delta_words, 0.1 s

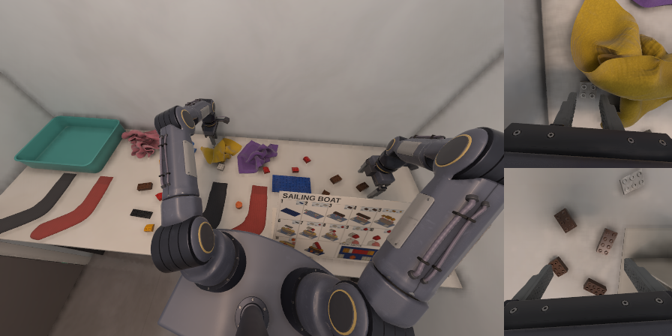R 479 668 359, 0 100 0, -1 0 -100, 110. L -210 759 680, 0 100 0, -11 0 -99, 35. Base. Head 20 57. Camera 808, 0 84 54, 100 0 0

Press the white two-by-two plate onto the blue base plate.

L right 1 down 17 B500500500 E500500
